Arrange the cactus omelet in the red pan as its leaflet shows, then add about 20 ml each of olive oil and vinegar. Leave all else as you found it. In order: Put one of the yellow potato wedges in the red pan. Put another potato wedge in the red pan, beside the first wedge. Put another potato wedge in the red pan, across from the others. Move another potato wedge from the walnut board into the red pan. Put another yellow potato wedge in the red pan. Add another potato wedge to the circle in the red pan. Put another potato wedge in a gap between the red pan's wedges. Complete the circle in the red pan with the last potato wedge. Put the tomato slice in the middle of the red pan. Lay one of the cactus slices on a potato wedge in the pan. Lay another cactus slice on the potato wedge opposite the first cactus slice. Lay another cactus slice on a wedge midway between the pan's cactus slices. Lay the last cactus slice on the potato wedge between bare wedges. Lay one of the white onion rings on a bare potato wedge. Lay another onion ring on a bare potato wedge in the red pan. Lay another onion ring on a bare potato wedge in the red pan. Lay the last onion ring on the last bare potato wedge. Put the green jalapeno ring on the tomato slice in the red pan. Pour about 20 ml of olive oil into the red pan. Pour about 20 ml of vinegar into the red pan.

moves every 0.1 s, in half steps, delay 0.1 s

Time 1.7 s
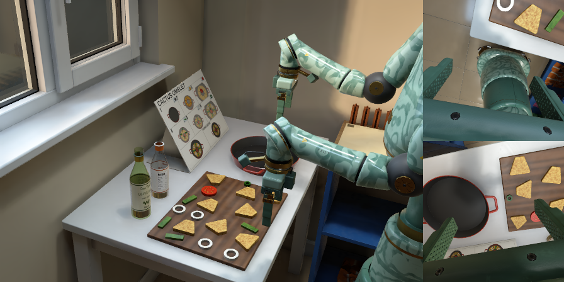C528 R565652591500600499464499407110e624612551 L545675486500600500537500593110e607621447

hold
R500498500
R495496506504496501500
R490492514511488501500
R482486522519482500500
R471478534525476500500
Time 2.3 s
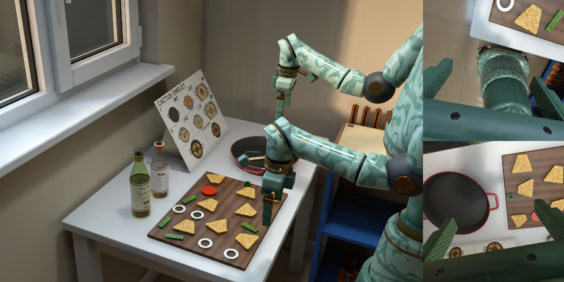C528 R564651593499600505469504405110e623611552 L545675486500600500537500593110e607621447

R461468542532468501500
R450458547539462498500
R438446551548456500500
R427430554556450499500
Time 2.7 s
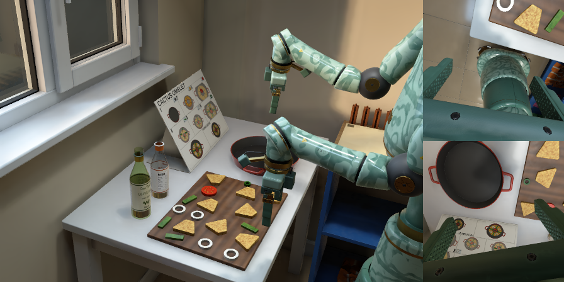C528 R552642604494594535499535406110e619608555 L545675486500600500537500593110e607621447

R414412552562446497500
R399392546570440495500
R387376535576436495500
R380360519582434493500
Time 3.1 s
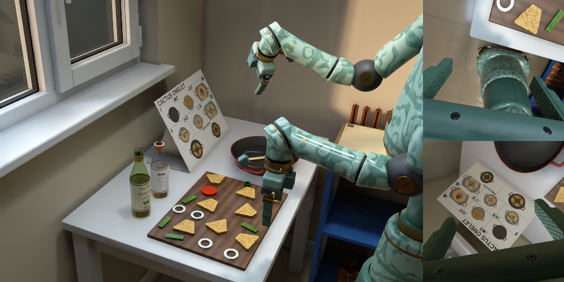C528 R534623613477572566531569435110e613603559 L545675486500600500537500593110e607621447

R372346494589434491500
R372342467595434489500
R373342437599432488500
R378348406605432486500
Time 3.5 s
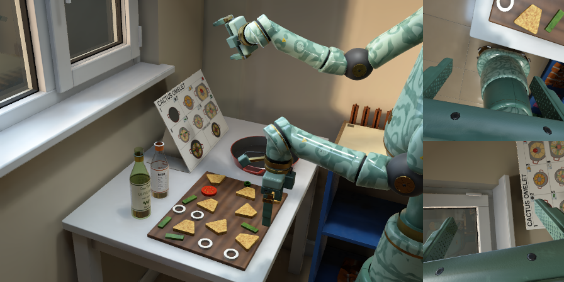C528 R506590610443523579552584513110e607595564 L545675486500600500537500593110e607621447

R390366382607436486500
R401390359610438482500
R417422344612440482500
R435456340614442481500
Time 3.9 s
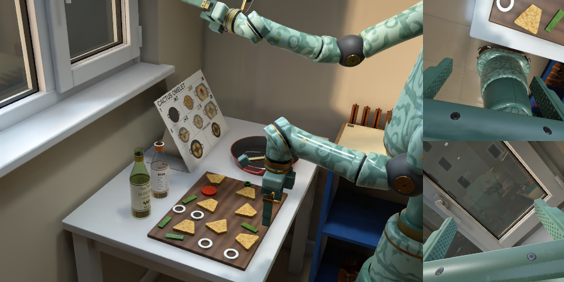C528 R483563584413480544536535587110e602586568 L545675486500600500537500593110e607621447

R452492347613444479500
R470526365609448479500
R485556385608450477500
R498580413604454476500
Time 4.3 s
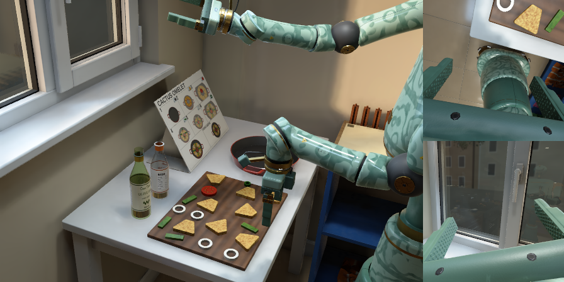C528 R473564552403481488498453588110e598578572 L545675486500600500537500593110e607621447

R510594445597458474500e490462520
R521600473592460473500e491458524
R526598504584464474500e493460519
R533596525577468472500
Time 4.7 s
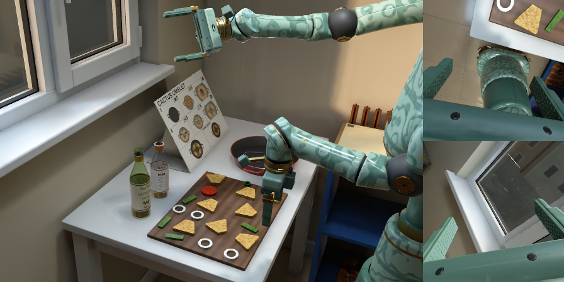C528 R476584542411519458466411531110e596570576 L545675486500600501537500593110e607621447

R537584543569472472500
R538572555561476475500
R535560558554480477500
R533548559545484477500 L502498499
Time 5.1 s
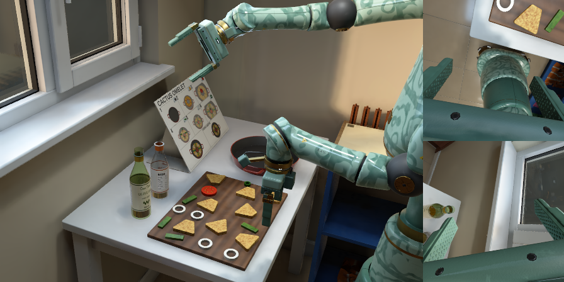C528 R483602552427556461449417478110e596565579 L545675486500600501537500593110e607621447

R529534552536488480500e497476505
R526524544529490485500e499480509
R518514532520494490500e500486506
R512508519511496495500
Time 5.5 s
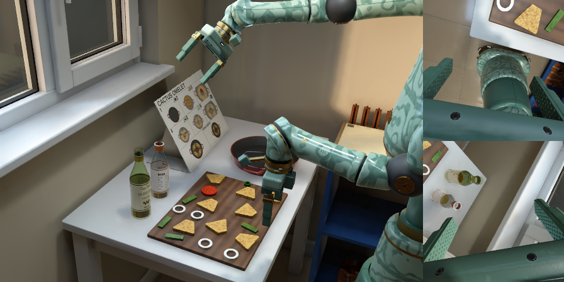C528 R489609563438573472442433453110e596561581 L545675486500600501537500593110e607621448

R506502506505498496500
R503500501
hold
hold
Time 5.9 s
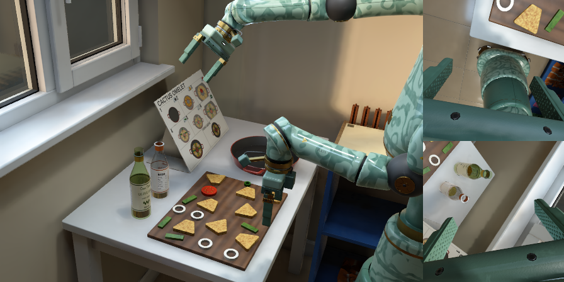C528 R490610565440575474442436450110e596561581 L545675486500600501537500593110e607621448

hold
hold
hold
Le489498485
hold
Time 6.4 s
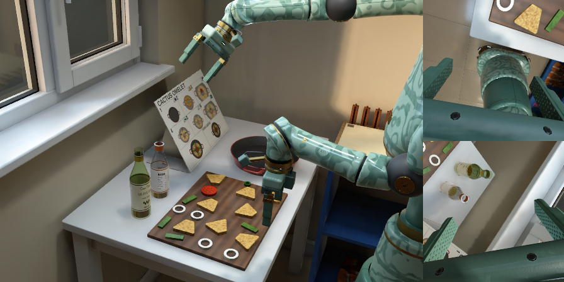C528 R490610565440575474442436450110e596561580 L545675486500600500537500593110e606621446

hold
hold
hold
B501501502
B504503507
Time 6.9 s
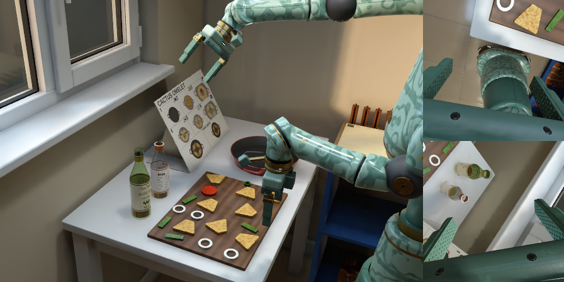C528 R490610565440575473442436450110e595561580 L545675486500600500537500593110e605621445

B508506515
B513510524
B517514531
B520517537
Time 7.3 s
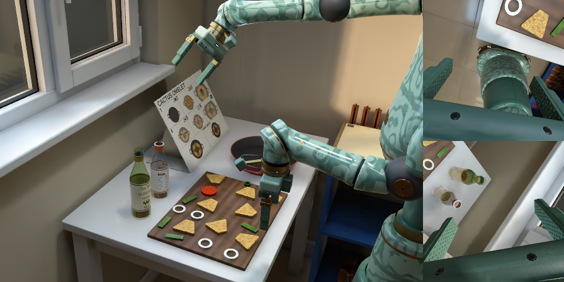C528 R481610554441575470445436447110e582561574 L540674479499600500531500595110e602621441

B522518541
B524519544
B524520544
B524520544
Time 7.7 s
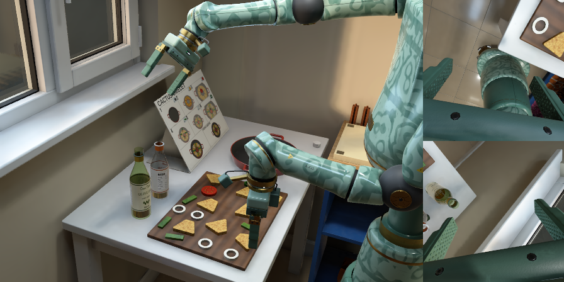C528 R462610528446575463452436440110e559561560 L530675461499600500519500598110e596621430

B522518540
B519516535
B516513530
B512509522
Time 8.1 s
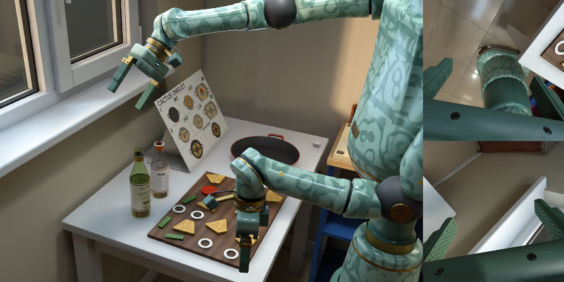C528 R446610500451575456460436435110e542561547 L522675442500600501506499600110e593621422

B508506514
hold
hold
hold
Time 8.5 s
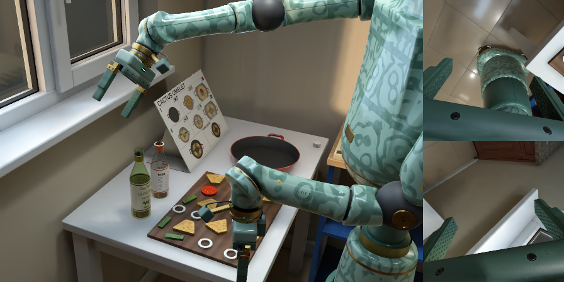C528 R443610494452575455461436434110e538561543 L521675438500600501504499600110e592621420

hold
hold
hold
R500502500 L500502500
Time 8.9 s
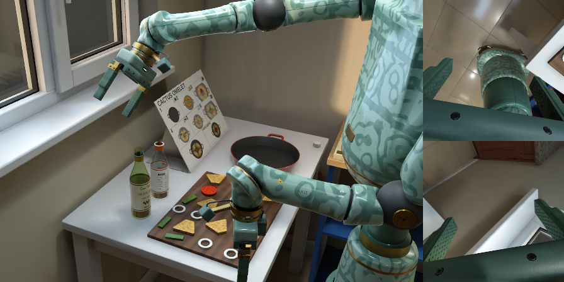C528 R444610494452575455461436434110e538561544 L521675438500600500504500600110e592621420

R502508500e500516498 L502508500e500510500
R502516500e502530500 L502516500e500520500
R502526500e502540502 L502526500e500530502
R500534500e500546502 L500534500e500536502
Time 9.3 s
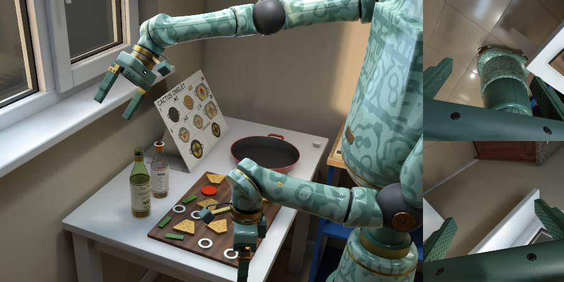C528 R444613494452575455461436434110e538566544 L522677438499600500504500600110e592625420

R500544500e500552498 L500544500e500542500
R500548500e500554496 L500548500e498542496
R500550500e500554498 L500550500e498542496
R500544500e500550502 L502544500e500542500
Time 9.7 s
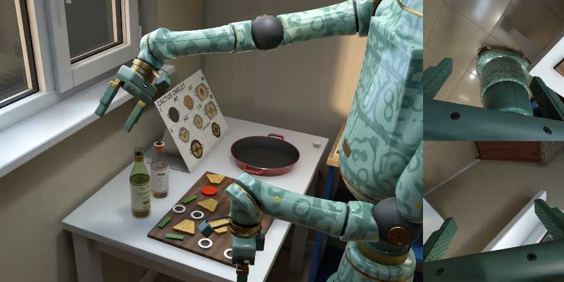C528 R444623494452575455461436434110e538578543 L521688438500600500504500600110e592634419

R502540500e500550504 L502540500e500542500
R500538500e500548504 L502538500e500540500
R500542500e498548502 L500542500e498540500
R502540498e498548504 L500540500e498542500
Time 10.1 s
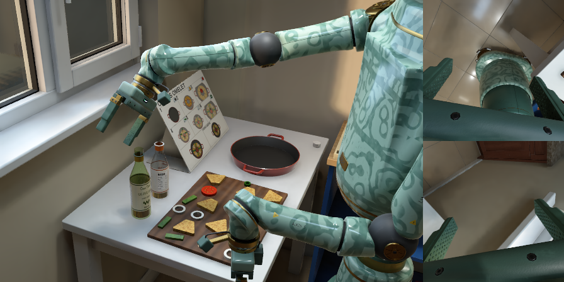C528 R444634494452575455461436434110e538589544 L522698438500600500504500600110e592643419

R500536500e498546506 L500536500e500542502
R500538500e498548504 L502538500e500542502
R502540500e498548506 L502540500e500542500
R502542500e498550506 L502542500e498542500
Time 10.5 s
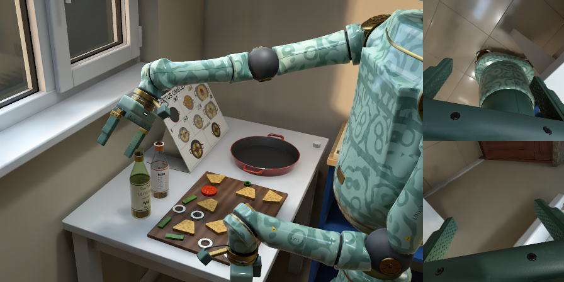C528 R444641494452575455461436434110e538599545 L522706438499600500504500600110e592652419

R500540500e498548504 L502540500e498542500
R500536500e496546506 L500536500e498540500
R500536500e496546506 L500536500e498540502
R502540500e498550506 L502540500e498542502
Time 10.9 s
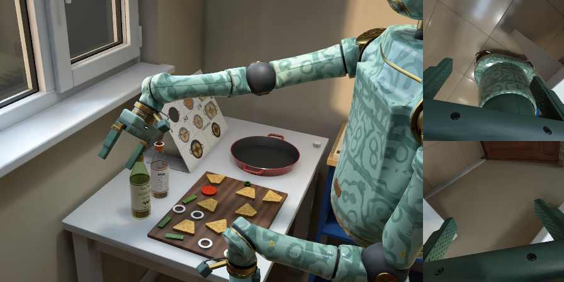C528 R444650494452575455461436434110e537610546 L522715438500600500504500600110e592661419

R502540500e496548506 L502540500e500542502
R500540500e496548506 L500540500e498542500
R500538500e496548506 L500538500e498542500
R502538500e496550506 L502538498e498542500
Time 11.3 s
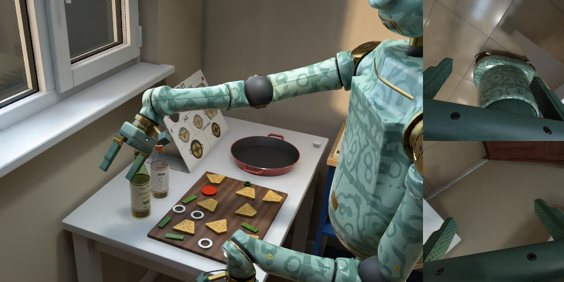C528 R443659494452575455461436434110e537621548 L522724438500600500504500600110e592670419

R502536500e496548506 L502536500e500540502
R502538500e496548506 L500538500e498540502
R500536500e496548506 L500536500e498540500
R500538500e496550506 L500538500e498542500
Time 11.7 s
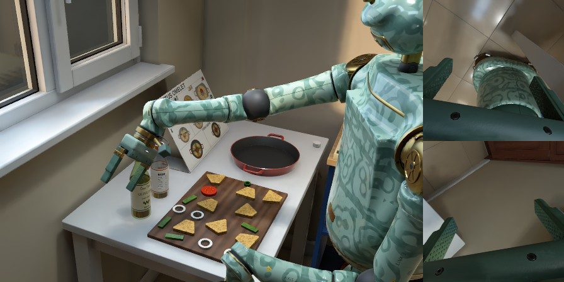C528 R444668494452575455461436434110e536631549 L522732438500600500504500600110e592679419

R500538500e496552506 L500540500e498542500
R502532500e496550506 L500534500e500542502
R502524498e494546508 L500524500e500540506
R502516500e496536506 L502518500e500532506
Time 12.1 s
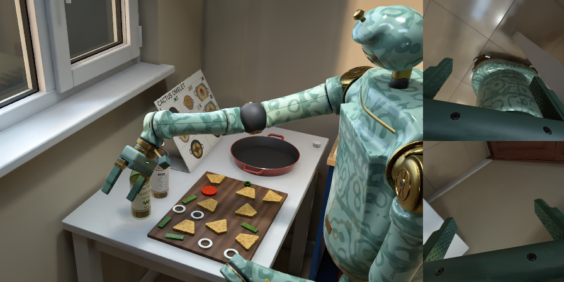C528 R444675494452575455461436434110e535642551 L521740438499600500504500600110e592688420

Re498520500 L500508500e500516502
hold
hold
hold
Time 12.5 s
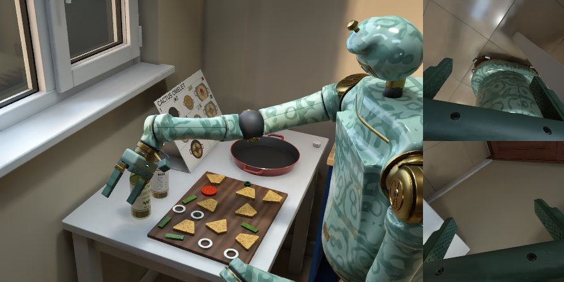C528 R444676494452575455461436434110e535645551 L521741438499600500504500600110e592690420

hold
hold
E491500
E467500
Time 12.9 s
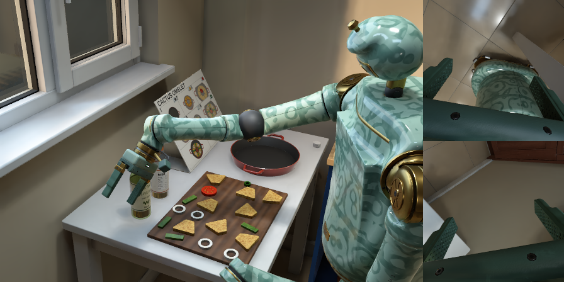C528 R444676494452575455461436434110e535645551 L521741438499600500504500600110e592690420

E433499
E400499
E378498
E370498
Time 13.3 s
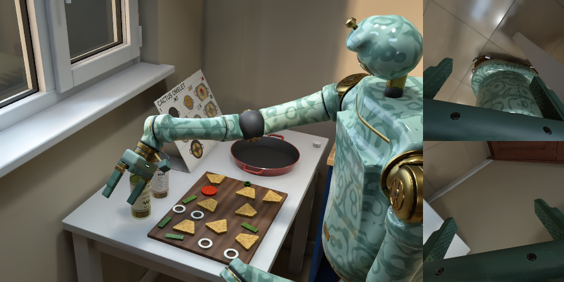C528 R444676494452575455461436434110e535645551 L521741438499600500504500600110e592690420

E376499
E398499
E434499
hold
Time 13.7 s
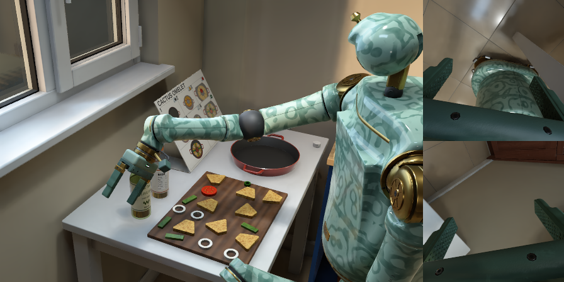C528 R444676494452575455461436434110e535645551 L521741438499600500504500600110e592690420

hold
hold
hold
hold
